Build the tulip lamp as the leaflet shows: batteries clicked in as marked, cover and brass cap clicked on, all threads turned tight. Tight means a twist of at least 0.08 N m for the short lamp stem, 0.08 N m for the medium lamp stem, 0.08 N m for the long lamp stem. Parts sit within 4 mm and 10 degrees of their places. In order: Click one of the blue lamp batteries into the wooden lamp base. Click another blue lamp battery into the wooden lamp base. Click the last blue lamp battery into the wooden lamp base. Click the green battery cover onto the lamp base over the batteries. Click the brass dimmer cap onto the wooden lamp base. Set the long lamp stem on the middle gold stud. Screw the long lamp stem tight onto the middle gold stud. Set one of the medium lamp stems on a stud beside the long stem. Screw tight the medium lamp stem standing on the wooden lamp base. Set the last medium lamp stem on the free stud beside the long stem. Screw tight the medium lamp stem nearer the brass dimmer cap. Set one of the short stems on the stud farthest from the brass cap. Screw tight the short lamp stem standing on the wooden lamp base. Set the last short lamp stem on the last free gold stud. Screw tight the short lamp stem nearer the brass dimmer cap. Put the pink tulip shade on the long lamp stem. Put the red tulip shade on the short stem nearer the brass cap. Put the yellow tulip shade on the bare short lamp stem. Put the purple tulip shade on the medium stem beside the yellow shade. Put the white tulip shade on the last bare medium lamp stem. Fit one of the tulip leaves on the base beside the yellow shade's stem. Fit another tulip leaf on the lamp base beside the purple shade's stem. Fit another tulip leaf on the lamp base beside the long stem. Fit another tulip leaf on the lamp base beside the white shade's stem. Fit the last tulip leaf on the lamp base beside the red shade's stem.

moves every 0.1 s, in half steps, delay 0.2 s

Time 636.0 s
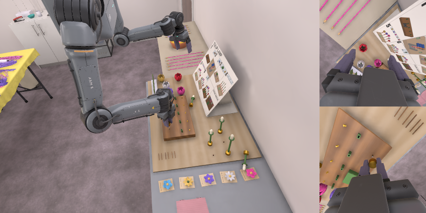C547 R480713414500600500435500424023e422625360 L514671532517599503568490427094e421632526

R500528500
R500524500
R501520498
R498516499
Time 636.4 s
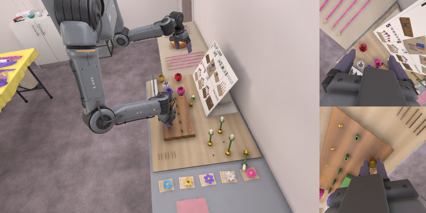C547 R481719414500600500435500424023e425625359 L514671532517599503568490427094e421632526

R500514500e512498494
hold
R500502500
hold
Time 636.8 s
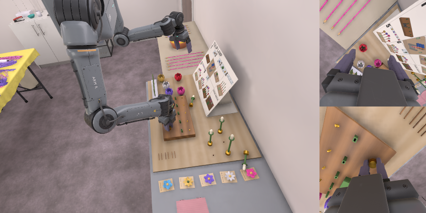C547 R481723413500600500435500424023e427625358 L514671532517599503568490427094e421632526

hold
R500502500500500500510
R500502500500500500507
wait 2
R499494502
